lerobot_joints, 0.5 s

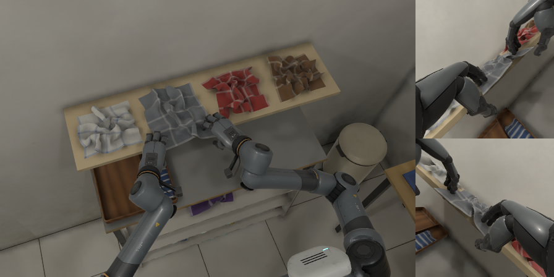R joints 54 32 -43 116 15 -77 54, 618 28 334, 48 16 -86, 82 26 50, 45, tips 17 17 124, 26 77 124, 6 79 125, -15 78 121. L joints 31 79 -23 128 48 -44 44, 613 198 331, 46 -20 -86, -80 32 -50, 64, tips 17 -6 124, 27 -87 125, 6 -86 125, -16 -84 121. Torso joints 574. Base. Camera 18 291 1501, 44 -19 -88, -34 -94 3
{"right_j1.pos": 54.2, "right_j2.pos": 32.0, "right_j3.pos": -43.1, "right_j4.pos": 116.0, "right_j5.pos": 14.5, "right_j6.pos": -76.9, "right_j7.pos": 54.0, "right_grip.pos": 47, "right_thumb_x.pos": 17.3, "right_thumb_y.pos": 17.1, "right_thumb_z.pos": 123.5, "right_index_x.pos": 26.3, "right_index_y.pos": 77.2, "right_index_z.pos": 124.4, "right_middle_x.pos": 5.6, "right_middle_y.pos": 79.4, "right_middle_z.pos": 124.6, "right_ring_x.pos": -15.3, "right_ring_y.pos": 77.5, "right_ring_z.pos": 121.0, "left_j1.pos": 31.2, "left_j2.pos": 78.9, "left_j3.pos": -22.6, "left_j4.pos": 127.5, "left_j5.pos": 48.2, "left_j6.pos": -43.5, "left_j7.pos": 44.4, "left_grip.pos": 67, "left_thumb_x.pos": 17.0, "left_thumb_y.pos": -5.8, "left_thumb_z.pos": 123.8, "left_index_x.pos": 27.2, "left_index_y.pos": -87.2, "left_index_z.pos": 125.1, "left_middle_x.pos": 5.6, "left_middle_y.pos": -86.4, "left_middle_z.pos": 124.6, "left_ring_x.pos": -15.9, "left_ring_y.pos": -83.7, "left_ring_z.pos": 121.2, "t1.pos": 574.4, "forward.pos": 0.0, "left.pos": 0.0, "turn_left.pos": 0.0}

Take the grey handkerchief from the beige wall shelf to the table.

{"right_j1.pos": 51.1, "right_j2.pos": 32.4, "right_j3.pos": -44.6, "right_j4.pos": 116.5, "right_j5.pos": 6.5, "right_j6.pos": -71.2, "right_j7.pos": 56.2, "right_grip.pos": 39, "right_thumb_x.pos": 17.0, "right_thumb_y.pos": 22.4, "right_thumb_z.pos": 123.5, "right_index_x.pos": 26.3, "right_index_y.pos": 73.3, "right_index_z.pos": 124.4, "right_middle_x.pos": 5.6, "right_middle_y.pos": 75.3, "right_middle_z.pos": 124.6, "right_ring_x.pos": -15.2, "right_ring_y.pos": 73.5, "right_ring_z.pos": 121.0, "left_j1.pos": 26.0, "left_j2.pos": 74.8, "left_j3.pos": -20.8, "left_j4.pos": 127.1, "left_j5.pos": 37.8, "left_j6.pos": -38.7, "left_j7.pos": 47.2, "left_grip.pos": 51, "left_thumb_x.pos": 17.0, "left_thumb_y.pos": -14.1, "left_thumb_z.pos": 123.9, "left_index_x.pos": 26.9, "left_index_y.pos": -79.3, "left_index_z.pos": 125.1, "left_middle_x.pos": 5.6, "left_middle_y.pos": -76.9, "left_middle_z.pos": 124.6, "left_ring_x.pos": -15.6, "left_ring_y.pos": -75.8, "left_ring_z.pos": 121.2, "t1.pos": 574.4, "forward.pos": 0.0, "left.pos": 0.0, "turn_left.pos": 0.0}
